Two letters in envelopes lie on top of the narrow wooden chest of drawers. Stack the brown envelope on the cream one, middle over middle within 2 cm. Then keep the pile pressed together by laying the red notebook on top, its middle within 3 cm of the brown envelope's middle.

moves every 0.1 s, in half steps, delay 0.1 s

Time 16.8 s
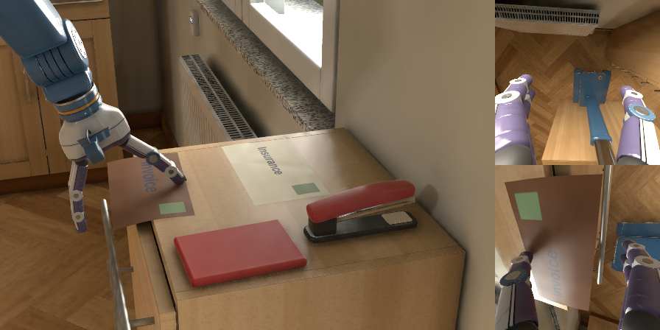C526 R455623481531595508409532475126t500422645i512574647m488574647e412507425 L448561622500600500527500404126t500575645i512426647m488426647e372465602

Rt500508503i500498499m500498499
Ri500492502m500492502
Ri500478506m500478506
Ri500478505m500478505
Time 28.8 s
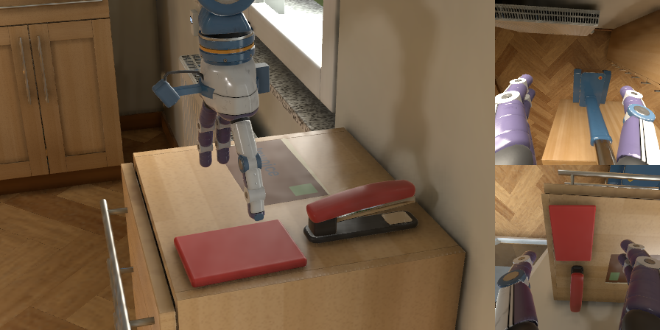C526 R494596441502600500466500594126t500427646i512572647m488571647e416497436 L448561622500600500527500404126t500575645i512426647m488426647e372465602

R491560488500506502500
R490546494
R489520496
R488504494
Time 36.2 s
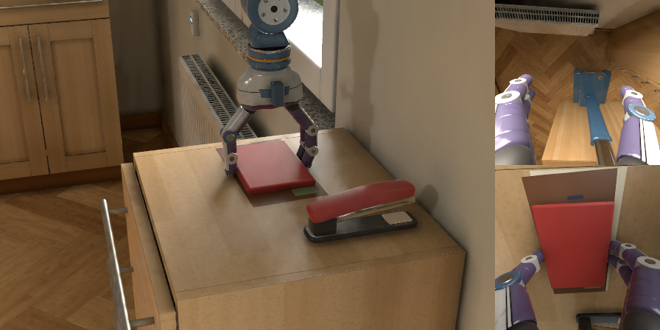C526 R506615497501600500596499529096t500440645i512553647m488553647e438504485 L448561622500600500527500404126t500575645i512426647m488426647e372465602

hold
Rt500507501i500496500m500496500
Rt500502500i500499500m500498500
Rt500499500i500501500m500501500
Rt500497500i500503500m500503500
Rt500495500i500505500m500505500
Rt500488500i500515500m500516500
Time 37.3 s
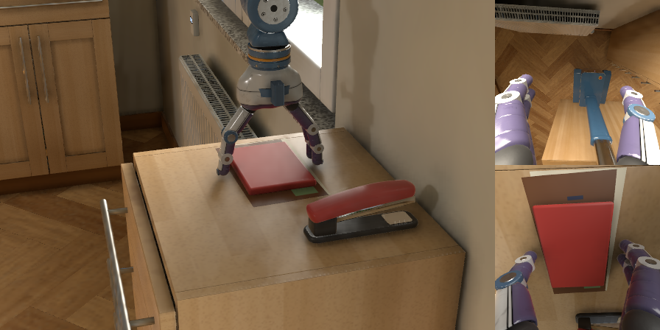C526 R506615497501600500596499529125t500428645i512570647m488571647e438504485 L448561622500600500527500404126t500575645i512426647m488426647e372465602

hold
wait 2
R495496497
R495490497
R495476497
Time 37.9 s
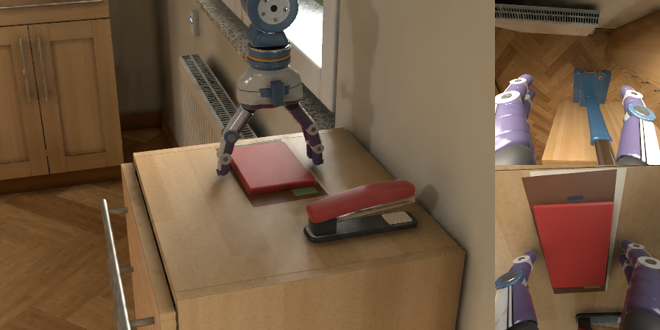C526 R506615497501600500596499529125t500428645i512570647m488571647e438504485 L448561622500600500527500404126t500575645i512426647m488426647e372465602

R493460495
R486446493
R477438491
R456442485
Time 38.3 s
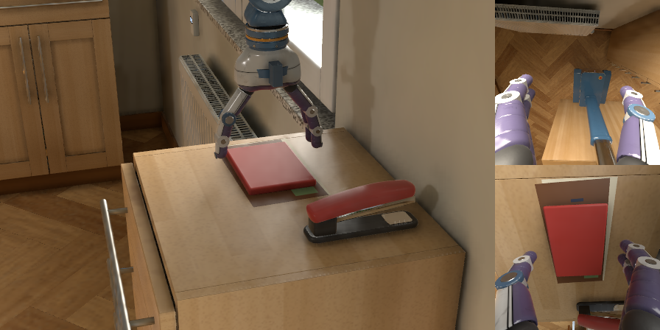C526 R505606497501600500596499529125t500428645i512570647m488571647e435499484 L448561622500600500527500404126t500575645i512426647m488426647e372465602

R436450479
R425458476
R427466475
R440474479
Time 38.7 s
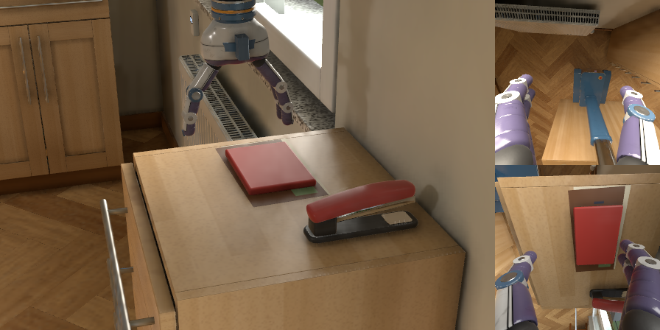C526 R492597494502600501596498529125t500428645i512570647m488571647e427486478 L448561622500600500527500404126t500575645i512426647m488426647e372465602

R458484485
R477492491
R490496494
hold
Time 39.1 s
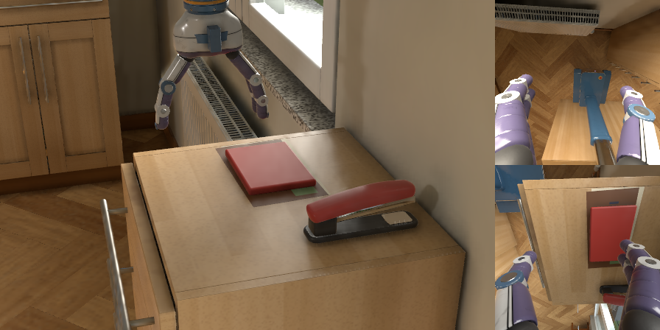C526 R485594492501600501596499529125t500428645i512570647m488571647e422480473 L448561622500600500527500404126t500575645i512426647m488426647e372465602

hold
hold
hold
R494498493
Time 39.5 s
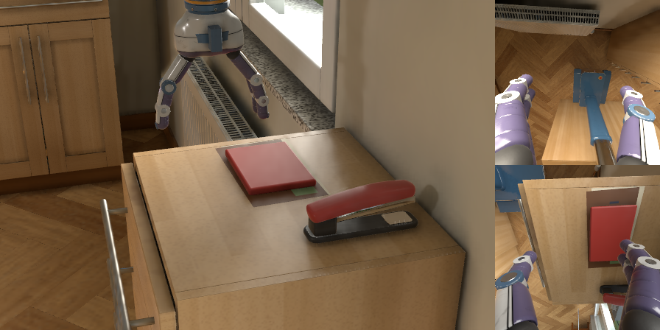C526 R485594492501600500596499529125t500428645i512570647m488571647e422480473 L448561622500600500527500404126t500575645i512426647m488426647e372465602

R494498493
hold
hold
hold
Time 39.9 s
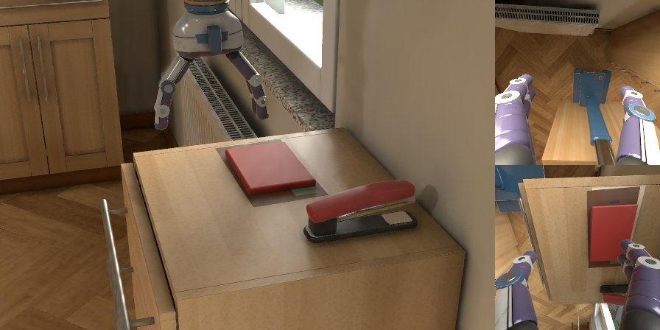C526 R485594491501600500596499529125t500428645i512570647m488571647e421480472 L448561622500600500527500404126t500575645i512426647m488426647e372465602

hold
hold
hold
hold
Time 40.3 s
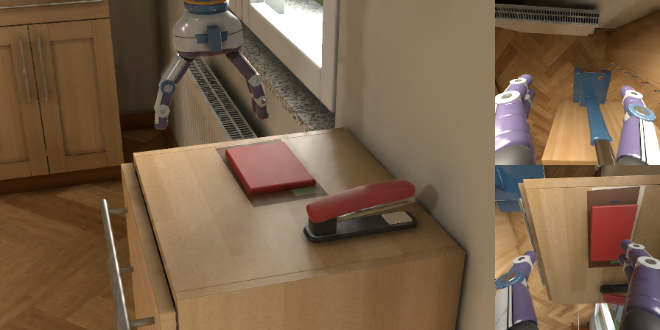C526 R485594491501600500596499529125t500428645i512570647m488571647e421480472 L448561622500600500527500404126t500575645i512426647m488426647e372465602

hold
hold
hold
hold
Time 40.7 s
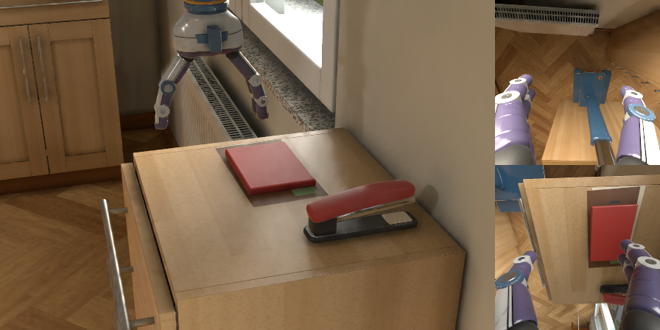C526 R485594491501600500596499529125t500428645i512570647m488571647e421480472 L448561622500600500527500404126t500575645i512426647m488426647e372465602

done
